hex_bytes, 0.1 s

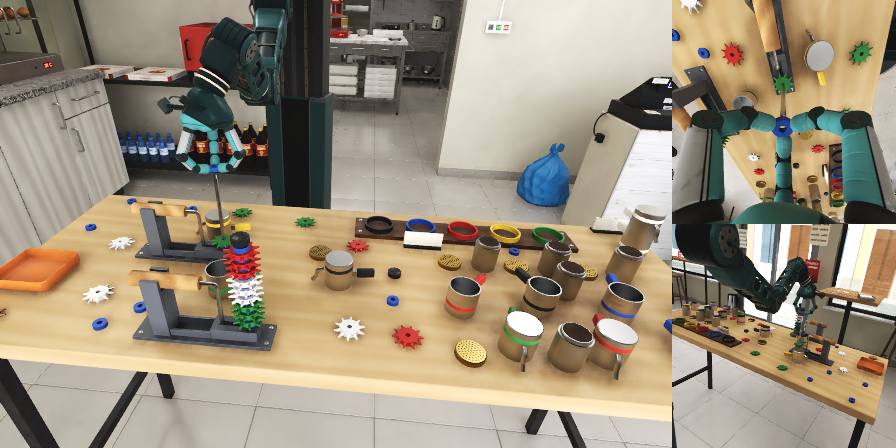R -232 310 719, 0 100 0, 73 0 69, 18, tips 0 -19 135, 15 9 136, -14 8 136. Base. Camera 521, 1 51 86, 100 -3 0

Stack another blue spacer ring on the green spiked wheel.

7F97F885C800800800FA2800800800800800800800800800800800800
